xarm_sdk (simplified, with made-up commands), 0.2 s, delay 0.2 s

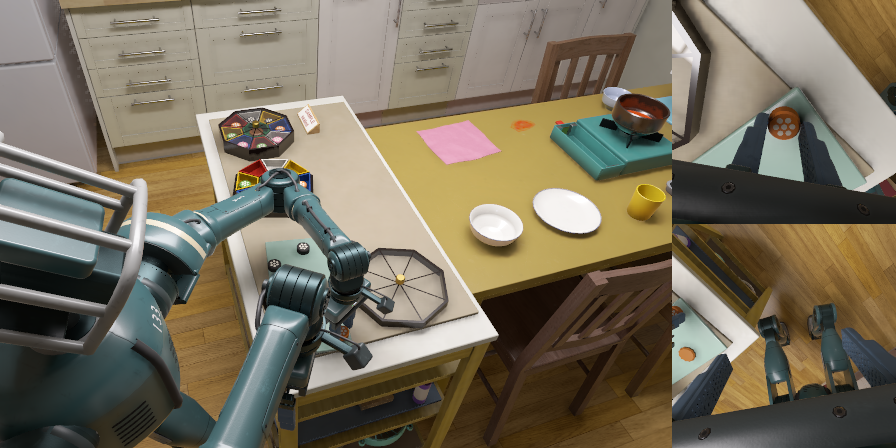R 352 21 254, 0 0 -100, 0 -100 0, 110. L 385 271 43, 0 -1 -100, -49 -87 1, 32. Base. Camera 438 -337 937, -10 71 -70, 98 18 5
right.set_servo_cartesian([351.9, 21.2, 253.8, -180.0, 0.0, -0.1])
right.set_gripper_position(850)
left.set_servo_cartesian([385.0, 270.9, 42.5, 179.6, -0.4, -29.3])
left.set_gripper_position(244)
base.move(0.0, 0.0, 0.0)

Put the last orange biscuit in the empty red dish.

right.set_servo_cartesian([351.8, 21.2, 253.8, -180.0, 0.0, -0.1])
left.set_servo_cartesian([385.0, 270.8, 47.5, 179.6, -0.4, -29.3])
left.set_gripper_position(228)
base.move(-0.2, 0.2, 0.0)
